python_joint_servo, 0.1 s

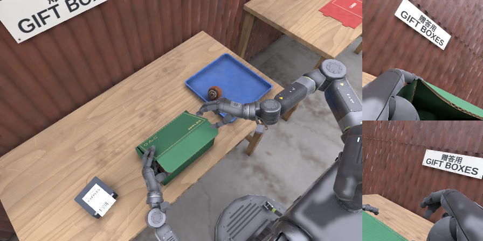R joints 96 36 -89 124 17 -48 101, 485 58 1069, 37 61 -70, 75 25 61, 57, tips 15 15 125, 24 95 126, 6 79 125, -10 41 66, -21 39 59. L joints 7 38 5 103 120 -32 -10, 514 260 959, 35 -92 -15, -86 -26 -43, 96, tips 15 10 124, 24 -104 125, 6 -105 126, -10 -40 66, -21 -39 60. Torso joints 247. Camera 177 418 1855, 41 -31 -86, -64 -77 -2
right.servo_j([1.676, 0.634, -1.555, 2.158, 0.302, -0.832, 1.760])
right.gripper.move(0.057)
right.move_thumb(0.015, 0.015, 0.125)
right.move_index(0.024, 0.095, 0.126)
right.move_middle(0.006, 0.079, 0.125)
right.move_ring(-0.010, 0.041, 0.066)
right.move_little(-0.021, 0.039, 0.059)
left.servo_j([0.121, 0.656, 0.086, 1.792, 2.086, -0.561, -0.175])
left.gripper.move(0.096)
left.move_thumb(0.015, 0.010, 0.124)
left.move_index(0.024, -0.104, 0.125)
left.move_middle(0.006, -0.105, 0.126)
left.move_ring(-0.010, -0.040, 0.066)
left.move_little(-0.021, -0.039, 0.060)
torso.move(0.247)

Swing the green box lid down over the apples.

right.servo_j([1.815, 0.403, -1.618, 2.050, 0.444, -0.972, 1.617])
right.gripper.move(0.055)
right.move_thumb(0.015, 0.014, 0.125)
right.move_index(0.024, 0.085, 0.125)
right.move_ring(-0.010, 0.040, 0.066)
right.move_little(-0.021, 0.038, 0.060)
left.servo_j([0.121, 0.652, 0.085, 1.790, 2.086, -0.562, -0.178])
left.gripper.move(0.095)
left.move_index(0.025, -0.105, 0.125)
